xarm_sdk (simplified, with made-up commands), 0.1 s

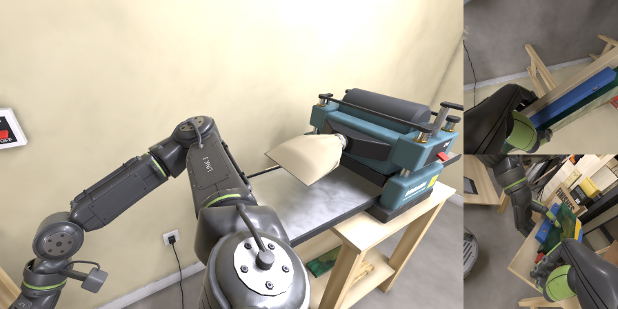R 385 -193 931, 1 0 -100, 27 96 0, 0, tips 13 43 120, 25 47 125, 4 50 126, -10 41 60, -22 40 54. L 418 -55 928, 96 -26 12, -12 2 99, 30, tips 16 -27 124, 22 -72 126, 4 -73 126, -13 -73 122, -28 -70 110. Base. Head -80 30. Camera 41 -91 1435, 15 -85 -50, -98 -17 0
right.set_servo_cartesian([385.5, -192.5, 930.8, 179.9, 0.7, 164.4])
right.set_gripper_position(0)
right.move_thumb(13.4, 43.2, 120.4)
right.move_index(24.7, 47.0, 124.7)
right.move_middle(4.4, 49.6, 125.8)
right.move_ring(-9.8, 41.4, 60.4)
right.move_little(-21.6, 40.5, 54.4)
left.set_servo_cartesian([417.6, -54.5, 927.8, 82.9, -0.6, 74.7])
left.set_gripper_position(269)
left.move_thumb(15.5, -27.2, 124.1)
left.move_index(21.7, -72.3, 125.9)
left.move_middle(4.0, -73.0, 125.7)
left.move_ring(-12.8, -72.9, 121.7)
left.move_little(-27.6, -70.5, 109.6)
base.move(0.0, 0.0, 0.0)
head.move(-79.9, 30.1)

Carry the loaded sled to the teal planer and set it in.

right.set_servo_cartesian([385.1, -192.9, 928.5, 180.0, 0.6, 164.4])
right.move_thumb(13.6, 41.2, 121.1)
right.move_index(24.7, 49.0, 125.7)
right.move_middle(4.2, 50.9, 126.7)
right.move_ring(-9.9, 41.5, 59.9)
right.move_little(-20.9, 40.4, 53.7)
left.set_servo_cartesian([419.1, -55.5, 931.6, 81.8, 0.0, 74.8])
left.set_gripper_position(135)
left.move_thumb(18.4, -59.1, 111.1)
left.move_index(19.8, -48.1, 118.8)
left.move_middle(3.8, -59.0, 122.1)
left.move_ring(-12.7, -67.4, 120.8)
left.move_little(-27.6, -67.7, 108.8)
base.move(-27.0, -1.6, 0.4)
